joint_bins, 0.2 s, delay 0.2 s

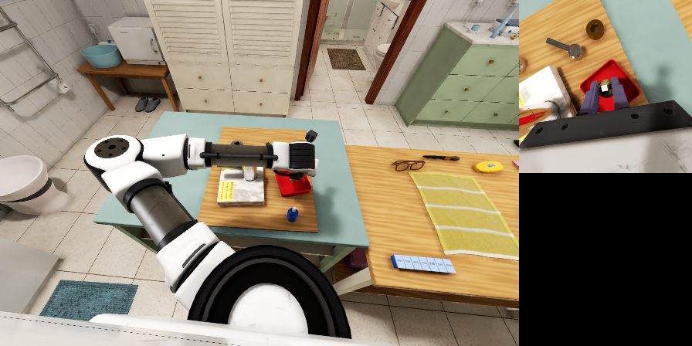R joints -59 94 96 140 -54 -73 103, 671 -81 104, 55 -10 -83, -19 -98 -1, 22. Torso joints 635. Camera 244 7 619, 61 6 -79, 9 -100 0

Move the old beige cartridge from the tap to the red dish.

128 123 138 128 139 130 125 1 128
